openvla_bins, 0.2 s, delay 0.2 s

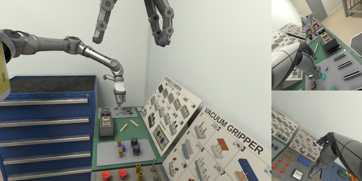R -11 -102 326, -4 95 32, 98 -2 19, 104, tips 9 -10 133, 25 112 135, 7 113 135, -11 113 131. L -110 92 1080, -2 96 27, -29 -26 92, 15, tips 16 -29 122, 18 -73 123, 7 -47 79, -11 -43 71. Base. Camera 509, 4 -95 -32

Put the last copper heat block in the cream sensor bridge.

128 128 128 128 128 128 255 128 128 128 128 128 128 128 128 128 128 128 128 139 126 159 127 127 127 36 128 128 128 128 128 128 128 128 128 128 128 128 128 128 128
